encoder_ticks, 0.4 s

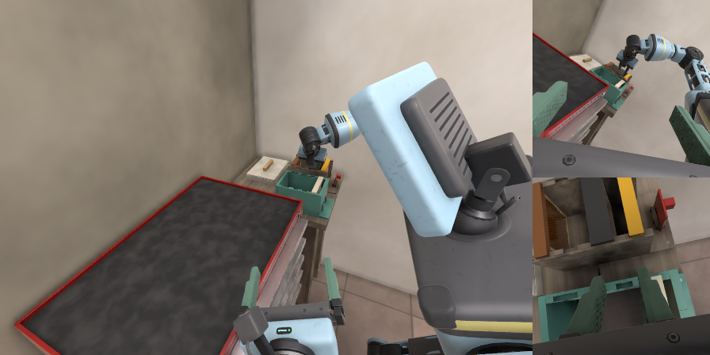R joints -8 120 27 102 -98 91 124, 468 -553 982, -5 -56 -83, -100 9 0, 34. L joints 73 72 -18 130 -42 41 -19, 402 171 1183, 22 -97 -7, -93 -23 28, 110. Torso joints 378. Base. Camera 352 419 1523, 28 -80 -53, -95 -33 -2
1958,3411,2357,3204,931,3087,3458,34,2875,2867,1840,3533,1573,2510,1832,110,378,0,0,2048

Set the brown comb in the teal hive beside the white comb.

1843,3462,2371,2939,955,2980,3284,36,2875,2867,1840,3532,1573,2510,1832,110,378,0,0,2048
